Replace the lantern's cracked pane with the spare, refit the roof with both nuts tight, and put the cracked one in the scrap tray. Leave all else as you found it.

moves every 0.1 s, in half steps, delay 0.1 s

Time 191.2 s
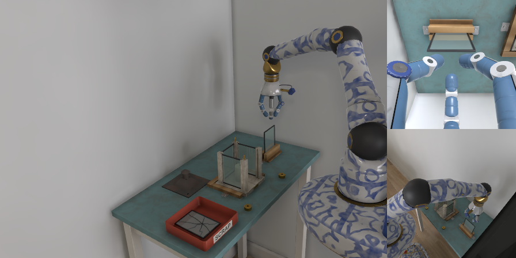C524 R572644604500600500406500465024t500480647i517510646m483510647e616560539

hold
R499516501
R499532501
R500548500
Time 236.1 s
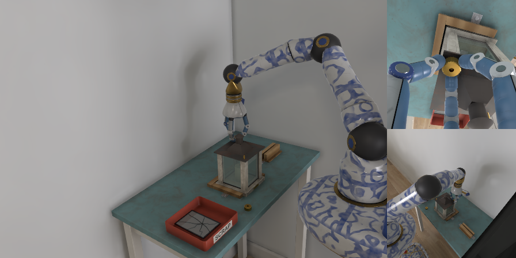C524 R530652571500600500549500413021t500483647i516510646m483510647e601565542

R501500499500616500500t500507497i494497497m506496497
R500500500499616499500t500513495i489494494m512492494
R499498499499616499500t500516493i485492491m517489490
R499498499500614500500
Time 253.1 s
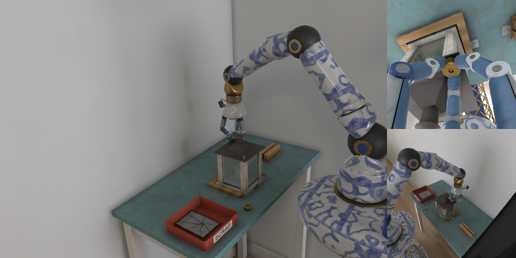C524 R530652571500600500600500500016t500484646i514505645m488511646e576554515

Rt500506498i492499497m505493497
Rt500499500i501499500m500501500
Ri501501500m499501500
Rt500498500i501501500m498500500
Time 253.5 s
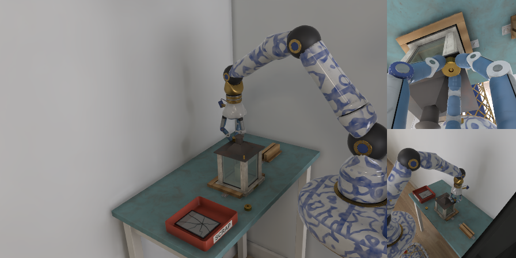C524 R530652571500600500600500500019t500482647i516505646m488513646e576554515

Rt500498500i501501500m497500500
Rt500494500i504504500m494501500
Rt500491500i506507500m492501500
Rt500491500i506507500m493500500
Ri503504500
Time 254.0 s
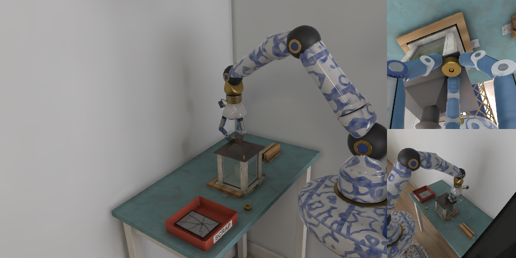C524 R530652571500600500600500499034t500474646i522511646m480514646e576554515

R500496500500498500500t500499500
R500480500500488500500t500502500
R500460500500474500500
R501432499501456501500
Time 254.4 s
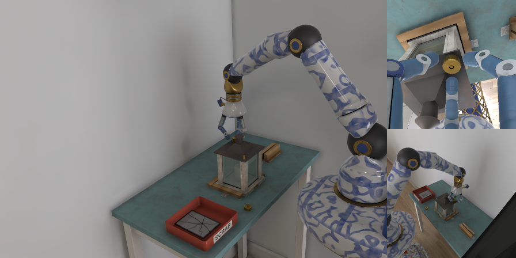C524 R530649571500600500600500506036t500473646i523513646m478513646e576553514

R500414492501438501500
R504426462500426500500
R504454429499420499500
R504476404500420500500
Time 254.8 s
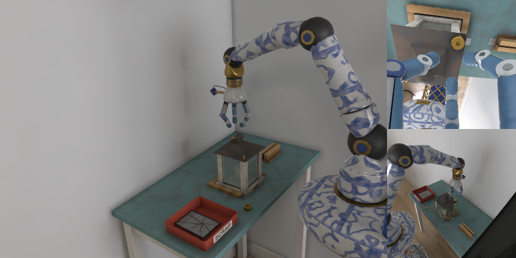C524 R530634565500600500585500552036t500474646i523513646m478513646e583548510

R506492392500424500500
R508500388499426499500
R506500390497426500500
R505500388497426500500
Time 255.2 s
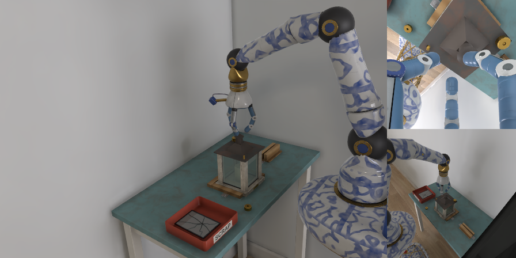C524 R531632542500600501542499591036t500474646i523513646m478513646e592541498

R506502390499426499500
R507516395499422499500
R505532405497416500500
R504556429497414500500
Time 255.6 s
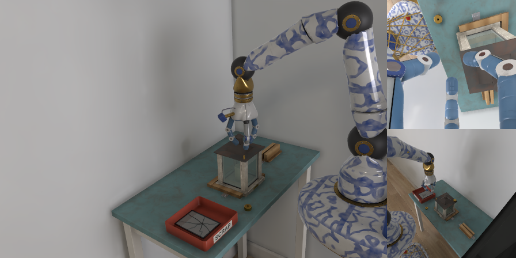C524 R532636516499600501476499597036t500474646i523513646m478513646e600537488

R503580450499414499500
R501598473499418499500
R501604490499424501500
R501602499499430501500
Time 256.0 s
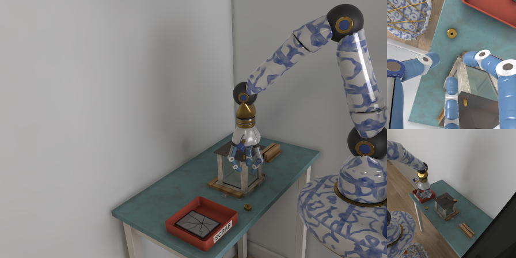C524 R532653509501600500428500569036t500474646i523513646m478513646e594538491

R503596500499434501500
R500580500500446503500
R500560500500458503500
R501540499500472500500
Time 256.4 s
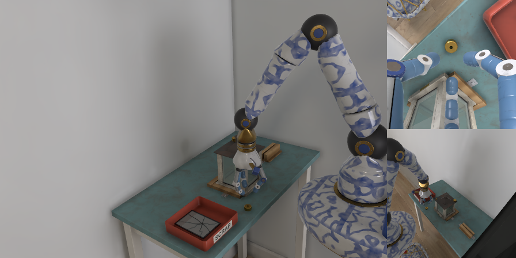C524 R533674509500600500404500527036t500474646i523513646m478513646e580546501

R501526501500484500500
R500512500501492501500
hold
R500498500
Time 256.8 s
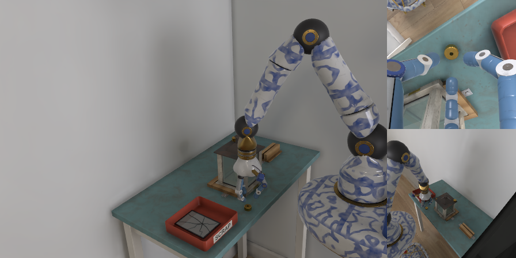C524 R533678509500600500402500519036t500474646i523513646m478513646e577548503

hold
hold
hold
R500516500
R500534503
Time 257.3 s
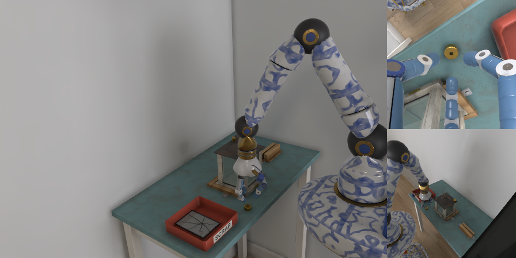C524 R533678509500600500402500519036t500474646i523513646m478513646e577547503

R500544503
R501546501t500502500i498500500m501499500
R501534501t500504500i497499500m503498500
R500520500t500504500
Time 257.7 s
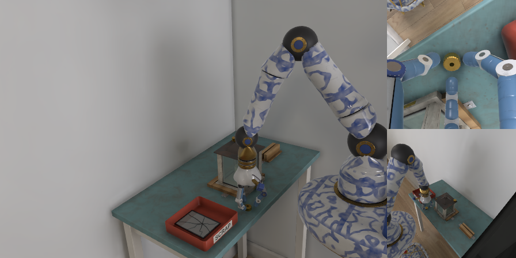C524 R533688509500600500402500519035t500475646i522513646m478513646e571552505

R500510500t500504500i497498500m503498500
Rt500504500i497498500m503498500
Rt500504500i497498500
Rt500504500i497498500m503498500
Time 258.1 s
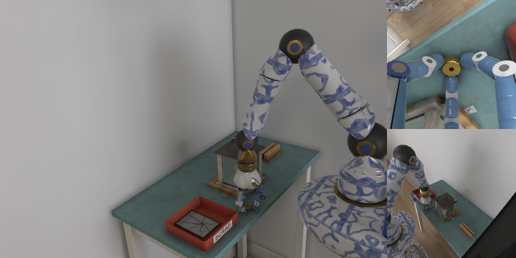C524 R533690509500600500402500519025t500481646i518511646m482511646e568554505

Rt500504500i497498500m503498500
Rt500505500i497498500m503498500
Rt500499500i501500500m501499500
Rt500504498i495497498m505497498
Rt500509495i488493494m511493494
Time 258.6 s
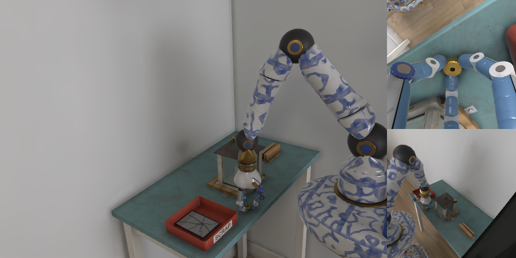C524 R533690509500600500402500519021t500483647i517510647m484510647e568554505

Rt500512495i486492493m513492493
Rt500509496i489494495m510494495
R500500500
Ri489494494m510494494
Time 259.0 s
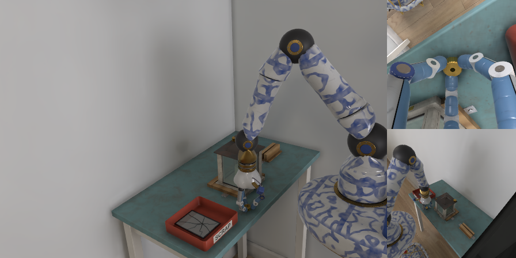C524 R533690509500600500402500519018t500485646i516509646m485509646e568554505

Rm511494494
hold
Ri488494494
R500494500500492500500t500509496m512493494
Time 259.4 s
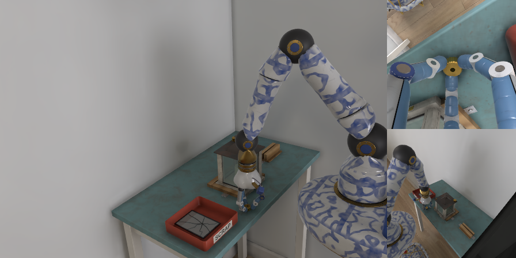C524 R533690509500600500402500519018t500485646i516509646m485509646e568554505

R500482500500480500500
R501464501500462500500t500509495i487493493
R500444500500442500500t500510495m513493493e551474516
R500432500499430501500t500511495i485492492m514492492e561472514
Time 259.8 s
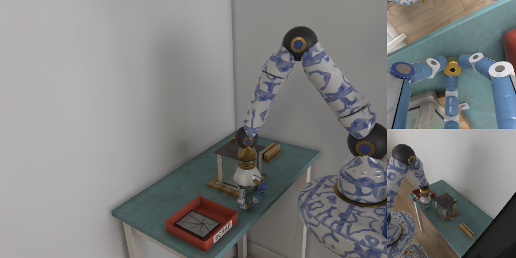C524 R533686510500600500400500503018t500485646i516509646m485509646e572552506

R500426500499422501500t500511495e562472507
R500424500499418499500e559474499
R499424501499418499500e555476492
R500422500500418500500e552478486
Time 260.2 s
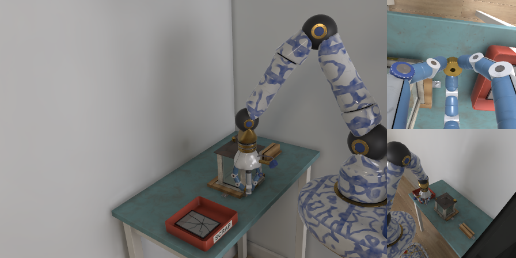C524 R533670510500600500415500448017t500485646i516509646m485509645e586545507

R500422500500416500500
R500426503499416499500
R499430507499418499500
R497438517499418501500
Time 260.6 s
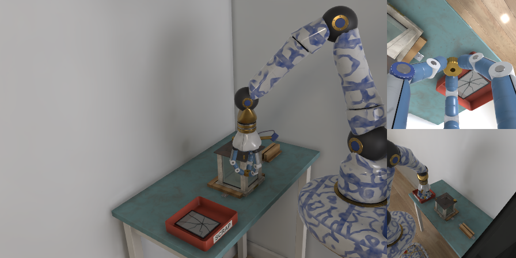C524 R533651510500600500470500405017t500485646i516509646m485509645e599540502

R501450528500418500500
R499464544499418499500
R498478557499418499500
R500486564500422500500
